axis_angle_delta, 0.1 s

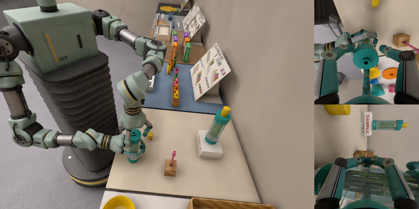R 554 3 862, 77 62 -17, 43 -30 85, 3, tips 0 -9 142, 3 0 138, -13 8 140. L 533 -31 969, 0 0 -100, 59 81 0, 70, tips 0 43 146, 37 -21 147, -37 -21 146. Base. Camera 825 -288 1511, -43 59 -68, 76 64 7

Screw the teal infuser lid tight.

right position: 0.0 0.0 0.0; gripper: 1.2; thumb: 0.0 2.0 -1.2; index: -1.9 -0.9 -1.5; middle: 2.6 -1.6 -1.6
left position: 0.0 0.0 0.0; rotation: 0.00 0.00 1.00 32.5; gripper: 7.0; thumb: 0.0 0.0 0.0; index: 0.0 0.0 0.0; middle: 0.0 0.0 0.0
base: 0.0 0.0 0.0
